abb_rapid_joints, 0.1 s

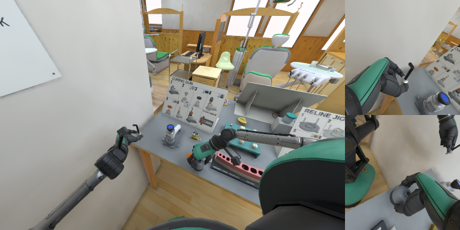R joints 2 78 -35 115 99 -43 -64, 302 -252 48, -1 0 -100, 22 98 -1, 45, tips 15 16 124, 24 76 125, 6 76 125, -10 43 56, -22 42 51. L joints 22 34 -54 118 -11 -58 122, 479 1 179, 44 -70 -57, -85 -53 -1, 9, tips 15 -30 124, 15 -65 125, 7 -45 65, -10 -42 58, -22 -41 53. Torso joints 395. Base. Head -20 40. Camera 85 -29 612, 71 -26 -65, -34 -94 0
T_ROB_R: MoveAbsJ [1.7,77.8,-35.4,114.8,98.5,-42.9,-64.2], vmax, fine, tool0;
T_ROB_R: g_MoveTo 45.0;
T_ROB_R: Set_thumb [15.2,16.1,124.4];
T_ROB_R: Set_index [23.6,75.8,125.5];
T_ROB_R: Set_middle [6.1,76.4,125.0];
T_ROB_R: Set_ring [-10.0,43.2,55.8];
T_ROB_R: Set_little [-21.9,42.1,50.9];
T_ROB_L: MoveAbsJ [21.9,33.7,-53.6,118.4,-11.0,-57.5,122.3], vmax, fine, tool0;
T_ROB_L: g_MoveTo 9.3;
T_ROB_L: Set_thumb [14.6,-30.5,124.5];
T_ROB_L: Set_index [15.0,-65.0,125.2];
T_ROB_L: Set_middle [6.6,-44.6,64.6];
T_ROB_L: Set_ring [-9.8,-42.0,57.8];
T_ROB_L: Set_little [-21.5,-40.8,52.5];
Set_torso [394.6];
Set_base [0.0,0.0,0.0];
Set_head [-20.0,40.0];

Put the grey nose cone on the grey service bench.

T_ROB_R: MoveAbsJ [0.7,76.8,-36.1,113.6,98.1,-42.0,-65.7], vmax, fine, tool0;
T_ROB_R: g_MoveTo 30.0;
T_ROB_R: Set_thumb [16.1,34.2,121.3];
T_ROB_R: Set_index [22.6,67.5,124.3];
T_ROB_R: Set_middle [6.1,68.1,123.1];
T_ROB_R: Set_ring [-10.1,43.4,55.7];
T_ROB_R: Set_little [-21.2,41.3,51.5];
T_ROB_L: g_MoveTo 0.0;
T_ROB_L: Set_thumb [15.5,-36.7,123.1];
T_ROB_L: Set_index [16.0,-58.8,124.0];
T_ROB_L: Set_middle [6.5,-44.8,64.1];
T_ROB_L: Set_ring [-9.9,-42.0,57.7];
T_ROB_L: Set_little [-21.2,-40.8,52.7];
Set_base [0.1,0.0,0.0];
